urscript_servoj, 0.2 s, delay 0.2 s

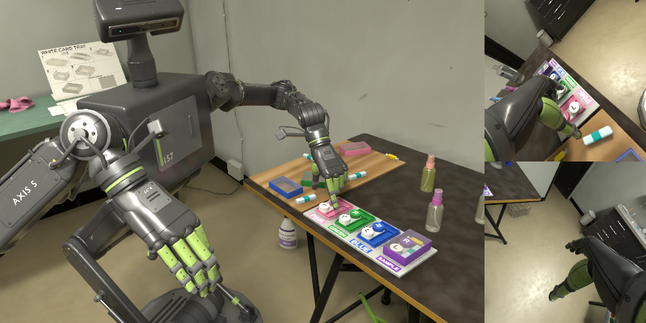R joints 46 75 -12 131 77 -98 43, 380 -328 249, 0 0 -100, 100 0 0, 96, tips 15 -12 123, 21 106 124, 4 106 125, -13 107 122, -28 104 102. L joints 34 70 -42 130 65 -59 14, 391 222 61, 0 0 -100, -78 62 0, 69, tips 15 12 123, 15 -101 125, 6 -44 75, -9 -40 66, -21 -39 60. Torso joints 300. Base. Camera 709 -628 620, -51 74 -44, 84 53 -8
servoj([0.8102, 1.3067, -0.2045, 2.2788, 1.3510, -1.7141, 0.7419]) # right
rq_move(0) # right
set_thumb([0.015, -0.012, 0.123]) # right
set_index([0.021, 0.106, 0.124]) # right
set_middle([0.004, 0.106, 0.125]) # right
set_ring([-0.013, 0.107, 0.122]) # right
set_little([-0.028, 0.104, 0.102]) # right
servoj([0.5947, 1.2298, -0.7331, 2.2630, 1.1301, -1.0338, 0.2521]) # left
rq_move(71) # left
set_thumb([0.015, 0.012, 0.123]) # left
set_index([0.015, -0.101, 0.125]) # left
set_middle([0.006, -0.044, 0.075]) # left
set_ring([-0.009, -0.040, 0.066]) # left
set_little([-0.021, -0.039, 0.060]) # left
set_torso([0.300])
set_base([0.000, 0.000, 0.0000])

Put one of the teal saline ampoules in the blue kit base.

servoj([0.6169, 1.2647, -0.7289, 2.2153, 1.3578, -1.0057, -0.0656]) # left
rq_move(119) # left
set_thumb([0.015, 0.001, 0.124]) # left
set_index([0.015, -0.091, 0.126]) # left
set_middle([0.007, -0.044, 0.075]) # left
set_ring([-0.010, -0.040, 0.066]) # left
set_little([-0.021, -0.038, 0.060]) # left
